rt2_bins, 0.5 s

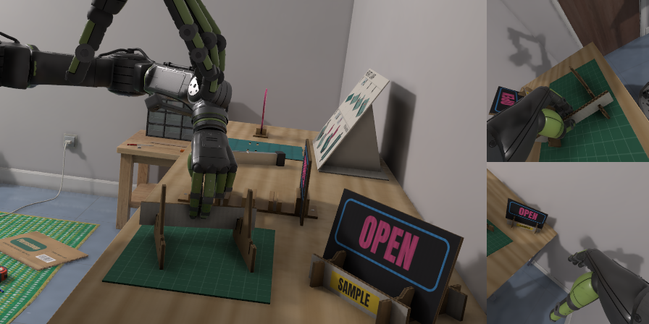R 404 -431 325, 0 0 -100, 100 0 0, 96, tips 15 -12 123, 21 106 124, 4 106 125, -13 107 122, -28 104 102. L 475 45 56, 0 -6 -100, -13 99 -6, 1, tips 15 -38 124, 23 -54 126, 6 -54 125, -10 -42 56, -22 -42 51. Base. Camera 454 -1019 392, 8 97 -22, 99 -6 11

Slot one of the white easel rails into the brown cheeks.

0 128 128 128 128 128 128 0 128 128 128 128 128 128 128 128 128 128 128 128 128 128 128 128 128 112 128 128 128 255 128 128 128 128 128 128 128 128 128 128 128 128 128 128 128 128 128 128
